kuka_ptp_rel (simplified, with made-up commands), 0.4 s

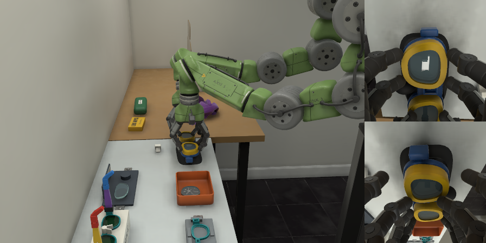R joints -3 -2 63 40 74 -131 -139, 514 -67 59, -11 42 -90, -96 -27 0, 82, tips 18 -49 147, 18 49 147, -18 22 148, -18 -25 148. L joints -23 -6 60 53 51 -136 -91, 486 22 57, 0 0 -100, 97 25 0, 48, tips 20 31 145, 18 -33 146, -18 -32 146, -18 33 146. Torso joints 804. Base. Camera 308 971 568, 19 -89 -40, -98 -20 -2

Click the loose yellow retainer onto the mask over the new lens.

R: PTP_REL {A1 0.03, A2 -0.52, A3 0.41, A4 0.31, A5 0.13, A6 -0.17, A7 0.14}
R: GRIP(82.1)
R: SET_middle({middle_x 0.0, middle_y -1.4, middle_z -4.5})
L: PTP_REL {A1 -0.13, A2 -0.41, A3 0.34, A4 0.24, A5 0.06, A6 -0.17, A7 0.24}
L: GRIP(61.5)
L: SET_thumb({thumb_x -1.0, thumb_y 6.2, thumb_z 0.5})
L: SET_index({index_x 0.0, index_y -5.6, index_z 1.0})
L: SET_middle({middle_x 0.0, middle_y -7.5, middle_z 0.2})
L: SET_ring({ring_x 0.0, ring_y 4.9, ring_z 1.1})
